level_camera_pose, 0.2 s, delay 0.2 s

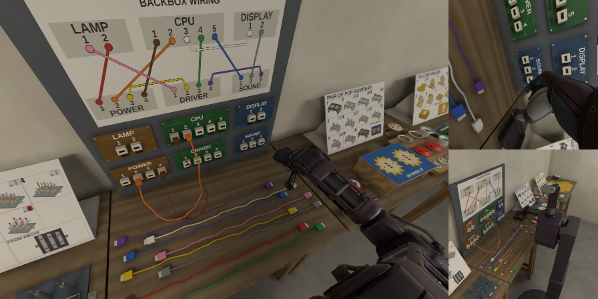R 223 514 460, 38 86 34, -62 -3 78, 17, tips 13 18 104, 13 60 105, 5 36 63, -8 34 55, -18 32 50. Base. Head -23 43. Camera 1527, 0 68 73, 100 0 0
R556628365538586534438497578017t500500500i500500500m500500500r500500500l500500500 B500500500 E500500

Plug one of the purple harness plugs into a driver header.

R551646370541588523454498589018l500500499
